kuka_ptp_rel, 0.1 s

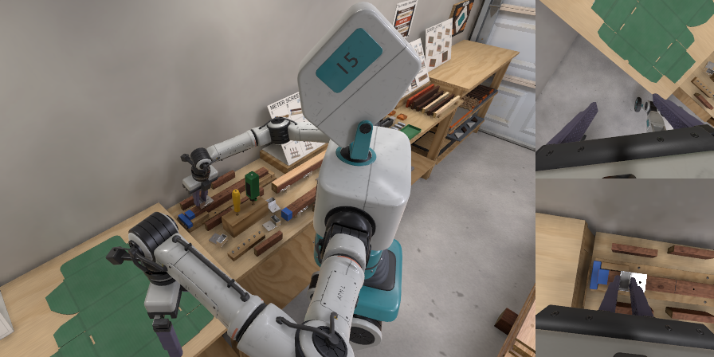R joints 79 9 -91 52 -112 77 -105, 641 -112 89, 23 -13 -96, -47 -88 0, 23. L joints 4 109 14 105 114 -101 38, 346 455 358, 0 0 -100, 33 -94 0, 128. Torso joints 357. Base. Camera 63 718 1020, 25 -72 -64, -95 -32 -1

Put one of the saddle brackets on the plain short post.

R: PTP_REL {A1 -0.36, A2 -0.17, A3 -0.15, A4 -0.41, A5 -0.13, A6 -0.44, A7 -0.07}
R: GRIP(0.0)
